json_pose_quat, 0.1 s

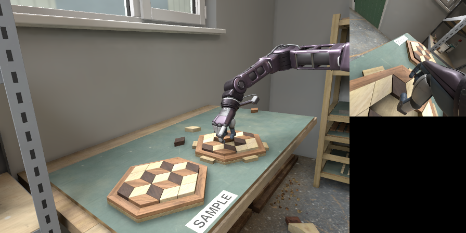R 488 -73 58, -7 4 -100, 37 93 1, 26, tips 13 12 91, 13 66 92, 5 36 56, -9 35 50, -18 33 45. Base. Camera 378 679 359, 36 -90 -26, -93 -36 -5
{"arm": {"position": [0.488, -0.073, 0.058], "rotation": [0.040, -0.187, -0.982, -0.011], "gripper": 0.026, "thumb": [0.013, 0.012, 0.091], "index": [0.013, 0.066, 0.092], "middle": [0.005, 0.036, 0.056], "ring": [-0.009, 0.035, 0.050], "little": [-0.018, 0.033, 0.045]}, "base": [0.000, 0.000, 0.000]}

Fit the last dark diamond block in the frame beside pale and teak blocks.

{"arm": {"position": [0.531, -0.085, 0.073], "rotation": [0.032, -0.276, -0.961, -0.010], "thumb": [0.012, 0.012, 0.091], "middle": [0.005, 0.036, 0.061], "ring": [-0.009, 0.034, 0.054], "little": [-0.018, 0.033, 0.047]}}
